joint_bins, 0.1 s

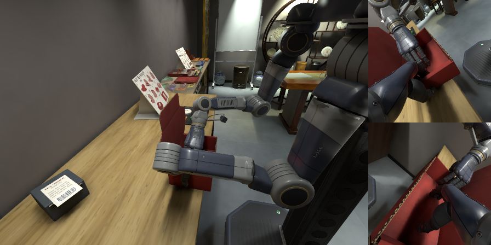R joints 8 20 -38 81 42 -74 -66, 427 30 816, 11 1 -99, -1 100 1, 89, tips 15 -5 124, 20 99 125, 4 99 125, -13 100 122, -27 99 105. L joints 21 22 -14 78 43 -102 -91, 439 171 827, 0 0 -100, 2 100 0, 16, tips 16 -35 122, 21 -66 125, 4 -67 125, -13 -67 121, -27 -64 109. Torso joints 636. Base. Camera 334 584 1317, 21 -84 -49, -97 -22 -4

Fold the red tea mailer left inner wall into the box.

128 128 128 128 128 128 128 234 128 128 128 128 128 128 128 128 128 128 128 128 128 128 128 128 128 128 128 128 128 128 0 128 126 127 128 129 128 128 130 128 128 129 128 127 129 128 128 128 128 128
